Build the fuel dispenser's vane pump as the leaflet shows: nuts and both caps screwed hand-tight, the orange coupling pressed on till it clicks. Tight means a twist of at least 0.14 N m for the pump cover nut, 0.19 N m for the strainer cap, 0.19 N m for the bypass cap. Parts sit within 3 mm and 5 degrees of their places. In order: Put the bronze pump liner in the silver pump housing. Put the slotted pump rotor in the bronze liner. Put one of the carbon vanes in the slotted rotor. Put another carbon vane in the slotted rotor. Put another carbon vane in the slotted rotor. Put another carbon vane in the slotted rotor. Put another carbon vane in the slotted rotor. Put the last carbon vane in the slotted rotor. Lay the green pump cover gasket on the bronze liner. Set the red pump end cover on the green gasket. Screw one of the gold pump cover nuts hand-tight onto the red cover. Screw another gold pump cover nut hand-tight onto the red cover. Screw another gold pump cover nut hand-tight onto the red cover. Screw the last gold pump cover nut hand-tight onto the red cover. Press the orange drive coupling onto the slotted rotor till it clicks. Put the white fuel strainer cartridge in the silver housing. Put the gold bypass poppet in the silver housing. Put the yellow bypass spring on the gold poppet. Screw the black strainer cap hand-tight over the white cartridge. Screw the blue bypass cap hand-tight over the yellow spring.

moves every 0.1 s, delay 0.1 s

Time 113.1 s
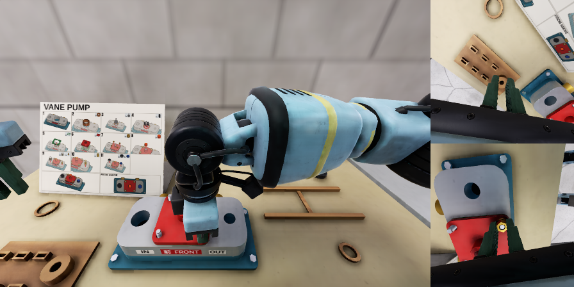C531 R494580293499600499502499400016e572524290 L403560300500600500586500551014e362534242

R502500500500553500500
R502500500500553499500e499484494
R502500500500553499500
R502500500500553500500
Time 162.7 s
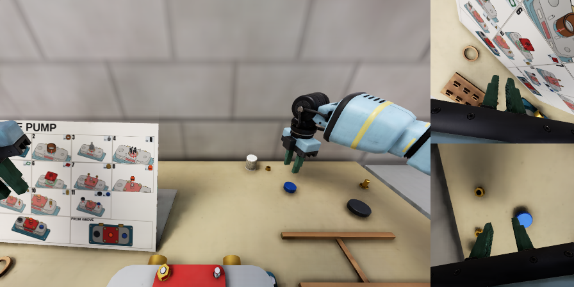C531 R568589356500600500526500404034e600539286 L403560300500600500586500551014e362534242

R519511519501483499500
R509506510501491500500
hold
hold
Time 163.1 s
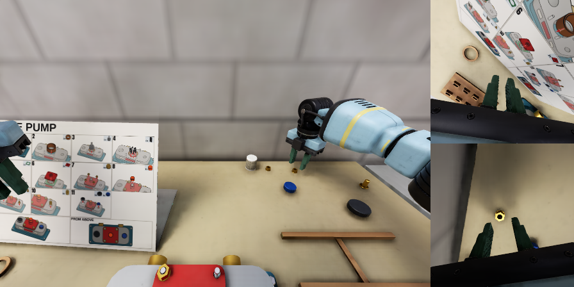C531 R578595365500600500550500414034e593543289 L403560300500600500586500551014e362534242

R500500500
R500501501500503500500
R501506502500515500500
R501512503500527500500
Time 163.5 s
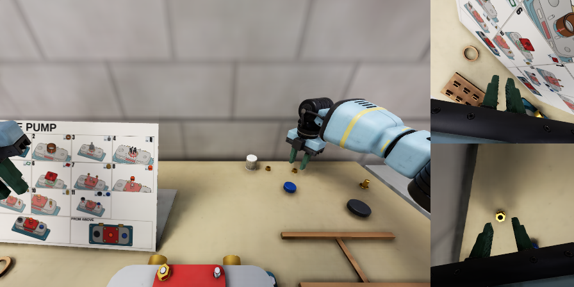C531 R578595365500600500549500413034e593543289 L403560300500600500586500551014e362534242

R501517503500526499500
R501518502500518499500
R501511501501509500500
R500504500501502500466
